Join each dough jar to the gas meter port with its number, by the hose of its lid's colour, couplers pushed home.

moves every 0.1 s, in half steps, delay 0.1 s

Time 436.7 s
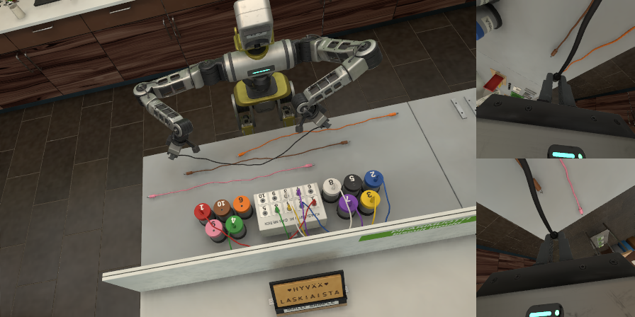C560 R377794424453588492479480404012e353753481 L547795448550587506452522585012e580725472

R575420478483528464500 L531428475475472525500
R573426472483526466500 L535424465473470527500
R573432462483524466500 L539424455469470529500e540502565
R575436452483524466500 L542426443469470529500
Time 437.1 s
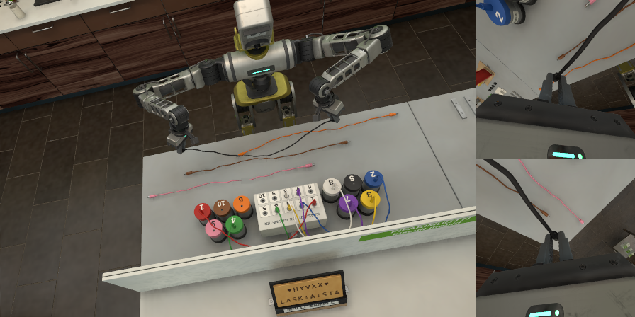C560 R394777419476596488454477414012e357748474 L554779442531595496431525568012e592724487

R576442436483524466500 L544434427469470529500
R576450422483524468500 L546446413471470527500
R575462410485522470500e541472449 L547458399473474525500
R569474402485520474500 L543470393475478521500e491500480
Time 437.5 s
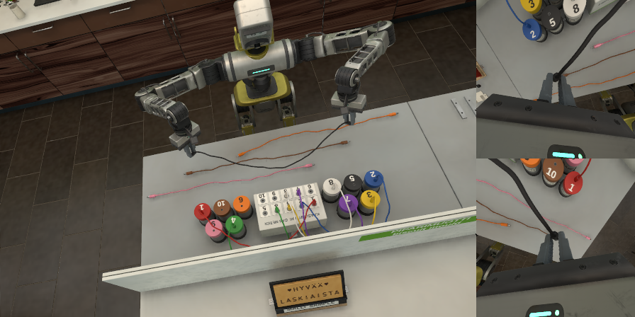C560 R411765404498598478434482427012e364742463 L564765425513597479413521545012e597726495

R563484396487516476500 L539484391480480517500e483498468
R559494392489514478500 L537492391484482516500e477502455
R557498390489514480500 L537498393484486514500e475508449
R555498389487514482500 L535498395484486514500e469508447
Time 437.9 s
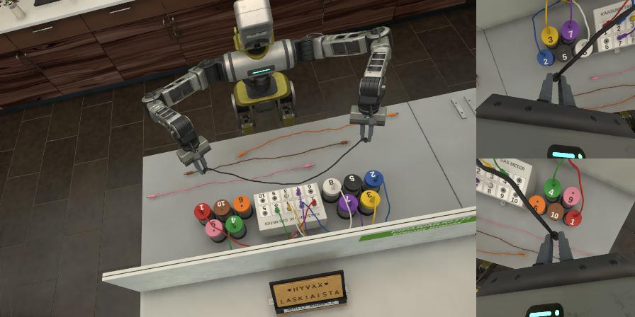C560 R425762382512595470423490437012e375738451 L574761402503594467405513529012e594726488

R555496389487514482500 L535498395484486514500e462510441
R553496391489514482500 L533496397484486514500e456512437
R553500407490512484500 L525500407486488512500
R550502423492508488500 L518502420490488510500
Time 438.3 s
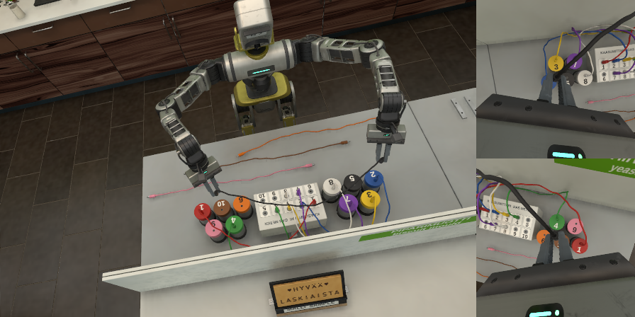C560 R438761358522590462416498446012e391737440 L582761380497590456402505517012e586728475

R552504435494506488500 L510504432492490510500
R575516456498502490500 L491516452498494512500
R595526479502498490500 L471528475506496510500
R594532511506492494500 L458530507512500506500
